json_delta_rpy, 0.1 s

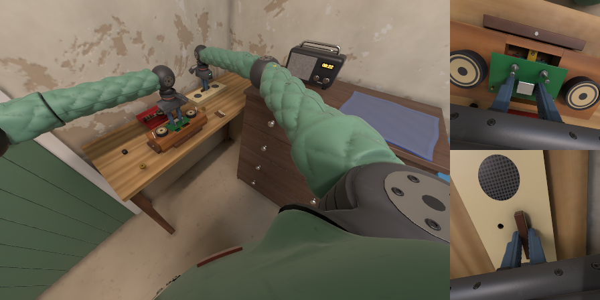R 1076 -397 38, 0 0 -100, 93 38 0, 12. L 779 -114 73, 0 0 -100, -38 93 0, 36. Base. Head -28 49. Camera 136 -40 544, 57 -31 -76, -48 -88 0

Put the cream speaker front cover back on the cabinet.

{"right": {"position": {"x": -0.4, "y": 1.0, "z": 3.2}, "grip": 0.00}}
